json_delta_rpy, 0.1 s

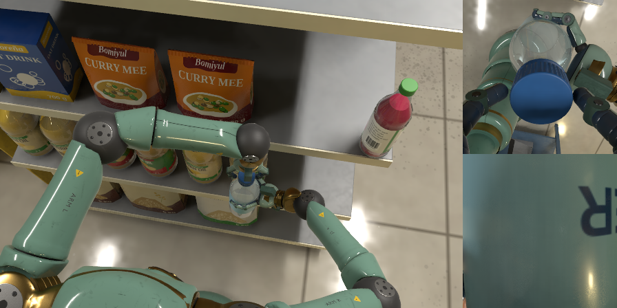R 366 -102 999, 17 93 -32, -98 17 -3, 52, tips 0 -31 96, 0 32 97. L 359 -121 1107, 4 5 -100, 15 -99 -5, 39, tips 0 25 96, 0 -24 97. Camera 7 -177 1972, 41 10 -90, 18 -98 -3

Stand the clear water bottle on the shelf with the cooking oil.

{"right": {"grip": 0.45}, "left": {"position": {"x": 0.0, "y": 0.5, "z": 0.1}, "grip": 0.23, "thumb": {"thumb_x": 0.0, "thumb_y": -1.2, "thumb_z": 0.0}, "index": {"index_x": 0.0, "index_y": 1.1, "index_z": 0.0}}}
